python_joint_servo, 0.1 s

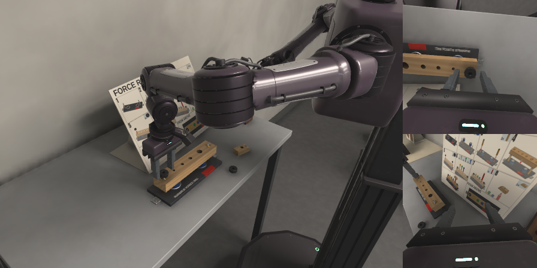R joints 52 76 -95 133 3 -30 -113, 439 -119 158, 67 47 -58, 57 -82 0, 70. L joints 89 50 -106 94 -73 -2 117, 489 263 102, 0 -1 -100, 29 96 -1, 49. Torso joints 781. Base. Camera 165 864 684, 28 -78 -55, -93 -37 5
right.servo_j([0.906, 1.319, -1.650, 2.328, 0.047, -0.522, -1.975])
right.gripper.move(0.070)
left.servo_j([1.546, 0.870, -1.851, 1.635, -1.268, -0.033, 2.036])
left.gripper.move(0.049)
torso.move(0.781)
base.move(0.000, 0.000, 0.000)

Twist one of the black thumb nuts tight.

right.servo_j([0.906, 1.319, -1.651, 2.329, 0.048, -0.522, -1.976])
left.servo_j([1.525, 0.866, -1.855, 1.626, -1.247, -0.045, 2.031])
